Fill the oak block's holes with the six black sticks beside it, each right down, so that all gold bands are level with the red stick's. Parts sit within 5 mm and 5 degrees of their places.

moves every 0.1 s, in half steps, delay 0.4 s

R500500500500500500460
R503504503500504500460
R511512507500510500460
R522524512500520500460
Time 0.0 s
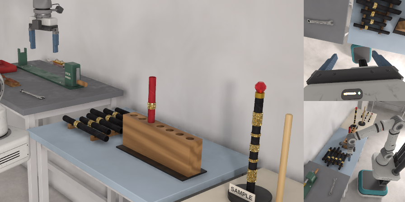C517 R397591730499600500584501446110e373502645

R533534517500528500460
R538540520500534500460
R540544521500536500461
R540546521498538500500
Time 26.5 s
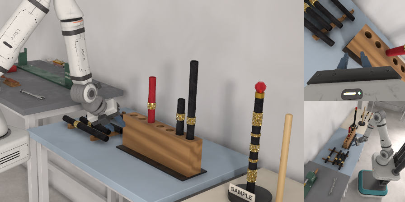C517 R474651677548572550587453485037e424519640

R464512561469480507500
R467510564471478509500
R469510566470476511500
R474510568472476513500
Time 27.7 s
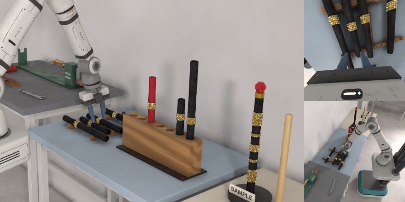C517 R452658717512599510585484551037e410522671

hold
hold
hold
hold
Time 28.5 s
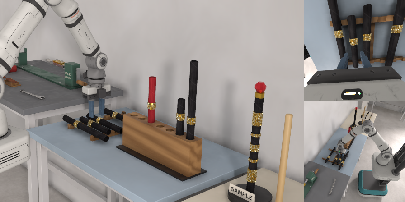C517 R450658728500600500577500564037e412529680

R500544498
R500530498
R500516500500500498496
R500508500
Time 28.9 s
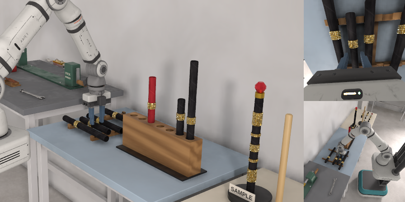C517 R450667728499600500577500564037e414533684

hold
hold
R500500500500500500495
hold
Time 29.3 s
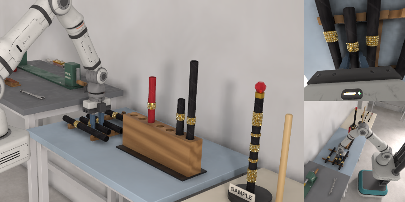C517 R450673728500600500577500564027e417537687

R500500500500500500495
hold
R500500500500500500495
hold
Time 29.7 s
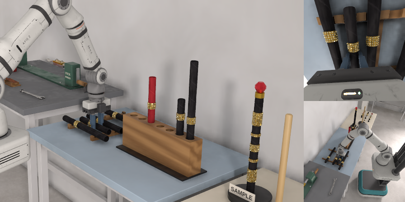C517 R450673728500600500577500564025e417538687

R500500500500500500504
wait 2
R500478500
R500454498
R504428491505506495500
R509418480511512488500
R516426469517518484500
R520444462520522480500
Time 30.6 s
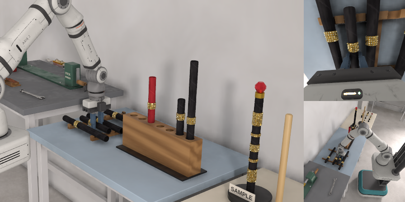C517 R450671728500600500577500564024e416537686

R525462457522524479500
R526468455524524479500
R527470451526524480500
R529470450527524482500
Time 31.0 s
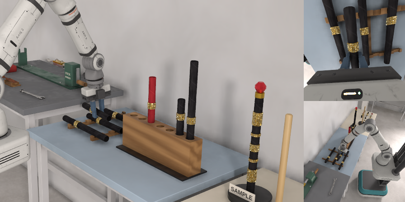C517 R452656723509599509582487555024e410525676

R532470448529522485500
R532468446530522487500
R533468444532520488500
R533466442534520490500
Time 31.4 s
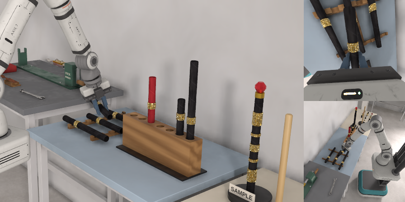C517 R458649713527594523587466536024e406517665

R536466441535520492500
R536464441535520492500
R536464441535518492500
R536464441534518494500
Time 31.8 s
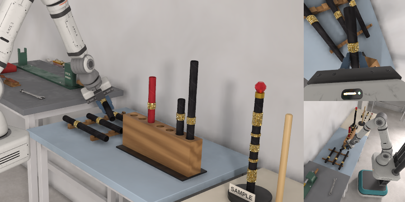C517 R465642702540584538587453513024e405512655

R538462440536518495500
R538462440536518495500
R538462440536516497500
R540462440536516497500
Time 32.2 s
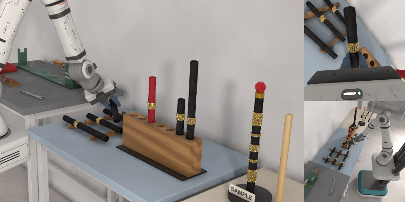C517 R472635690550570551585448489024e406510645

R543462439538516497500
R545462439538514497500
R550464443538514497500
R554464444538514497500
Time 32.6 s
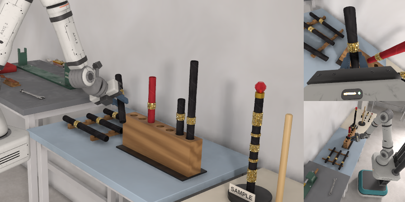C517 R480627677558554561580452465024e409510635

R559470449538514497500
R568472453537514499500
R578478462539514500500
R588484471539514500500
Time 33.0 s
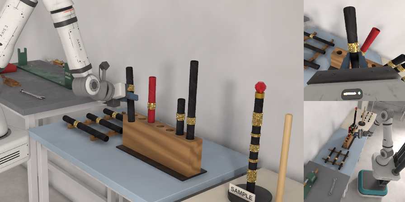C517 R490619665566535567575463445024e415512627

R594494481537512501500
R592500487534510503500
R575504490527508501500
R553504493518506501500
